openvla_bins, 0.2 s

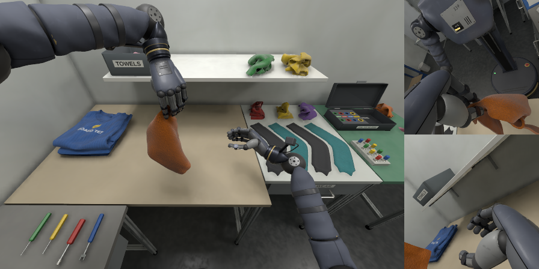R 113 19 603, -99 6 15, 5 -77 64, 40, tips 15 19 124, 21 74 125, 4 74 125, -13 75 121, -27 77 109. L -98 -62 443, 1 71 70, -41 -63 65, 1, tips 21 -34 125, 22 -52 126, 3 -48 124, -13 -47 121, -28 -49 110. Base. Head 0 43. Camera 656, 0 -73 -68

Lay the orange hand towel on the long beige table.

127 132 129 117 126 132 106 128 128 128 128 128 128 128 128 128 128 128 128 128 128 128 129 130 127 134 145 149 0 128 128 128 128 128 128 128 128 128 128 128 128 128 128 128 128 128 128 128 128
